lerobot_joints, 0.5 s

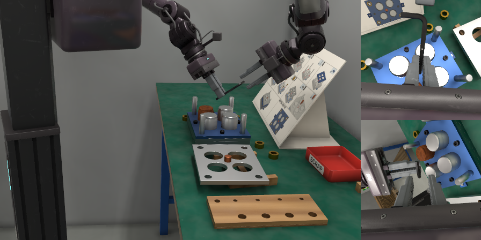R joints 96 25 -120 75 -44 58 -60, 485 -25 187, -45 60 -66, 36 -56 -75, 25. L joints 72 53 -100 123 -30 -27 86, 436 35 136, 39 -51 -77, -79 -61 0, 6. Torso joints 771. Base. Camera -191 -940 488, 42 83 -36, 90 -44 4
{"right_j1.pos": 96.0, "right_j2.pos": 24.9, "right_j3.pos": -119.7, "right_j4.pos": 74.9, "right_j5.pos": -44.0, "right_j6.pos": 58.0, "right_j7.pos": -59.8, "right_grip.pos": 22, "left_j1.pos": 71.8, "left_j2.pos": 53.3, "left_j3.pos": -100.4, "left_j4.pos": 123.0, "left_j5.pos": -30.3, "left_j6.pos": -27.1, "left_j7.pos": 86.0, "left_grip.pos": 5, "t1.pos": 770.7, "forward.pos": 0.0, "left.pos": 0.0, "turn_left.pos": 0.0}

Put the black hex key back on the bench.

{"right_j1.pos": 92.6, "right_j2.pos": 35.5, "right_j3.pos": -108.9, "right_j4.pos": 92.1, "right_j5.pos": -50.0, "right_j6.pos": 26.6, "right_j7.pos": -23.9, "right_grip.pos": 22, "left_j1.pos": 80.7, "left_j2.pos": 61.4, "left_j3.pos": -102.8, "left_j4.pos": 122.4, "left_j5.pos": -45.1, "left_j6.pos": -14.0, "left_j7.pos": 73.8, "left_grip.pos": 0, "t1.pos": 771.6, "forward.pos": -0.1, "left.pos": -0.1, "turn_left.pos": 0.0}
